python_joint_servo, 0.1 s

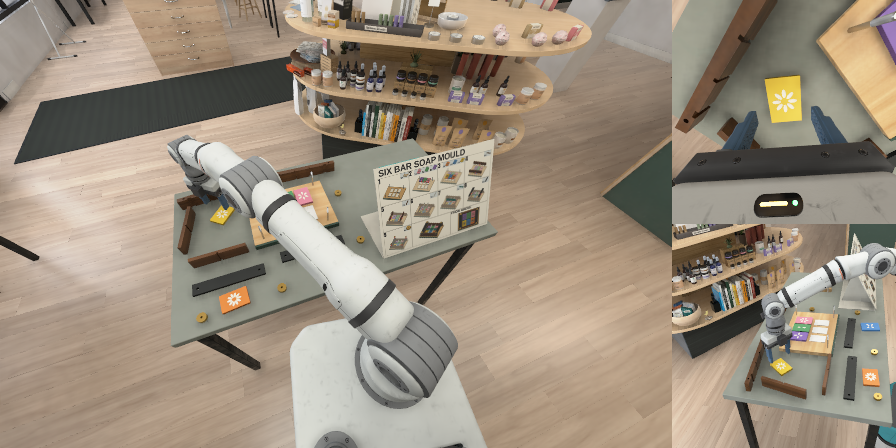R joints -37 70 41 0 69 66, 657 450 891, 0 0 -100, -48 -87 0, 71. Torso joints 540. Base. Camera -4 137 1563, 59 -11 -80, -18 -98 0
arm.servo_j([-0.647, 1.221, 0.717, -0.001, 1.204, 1.153])
arm.gripper.move(0.071)
torso.move(0.540)
base.move(0.000, 0.000, 0.000)

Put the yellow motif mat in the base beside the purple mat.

arm.servo_j([-0.647, 1.227, 0.714, -0.001, 1.201, 1.144])
